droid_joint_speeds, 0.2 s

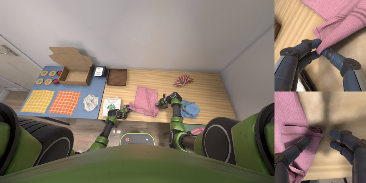R joints 14 0 73 40 -83 72, 428 -237 23, 0 0 -100, -8 -100 0, 34, tips 0 -26 146, 12 25 147, -12 25 146. L joints -12 -18 85 29 -58 7, 413 93 38, 72 -23 -65, -68 -42 -60, 0, tips 0 6 146, 12 -6 147, -12 -5 146. Torso joints 818. Base. Head 0 63. Camera 95 0 1003, 45 0 -89, 0 -100 0

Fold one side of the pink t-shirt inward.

[0.00, 0.01, -0.02, 0.00, 0.01, -0.01, 0.73, 0.000, 0.000, 0.000, 0.000, 0.000, 0.000, 0.000, 0.000, 0.000, 0.00, 0.00, 0.00, 0.00, 0.00, 0.00, 1.00, 0.000, 0.000, 0.000, 0.000, 0.000, 0.000, 0.000, 0.000, 0.000, 0.000, 0.000, 0.000, 0.00, 0.00, 0.00]
